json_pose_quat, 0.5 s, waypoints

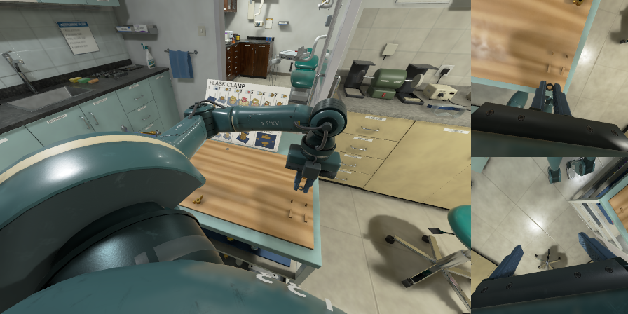R 384 -244 325, 0 0 -100, 0 100 0, 110. L 414 178 154, 1 0 -100, 51 -86 1, 15. Base. Head 50 40. Camera 83 65 515, 49 59 -65, 77 -64 0
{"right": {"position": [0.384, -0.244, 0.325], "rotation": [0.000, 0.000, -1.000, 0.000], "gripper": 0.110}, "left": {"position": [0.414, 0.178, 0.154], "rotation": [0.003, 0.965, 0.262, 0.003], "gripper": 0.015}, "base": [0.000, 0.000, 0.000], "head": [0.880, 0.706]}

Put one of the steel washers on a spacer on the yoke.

{"right": {"position": [0.384, -0.244, 0.326]}, "left": {"position": [0.416, 0.181, 0.306], "rotation": [0.003, 0.965, 0.262, -0.003], "gripper": 0.011}}
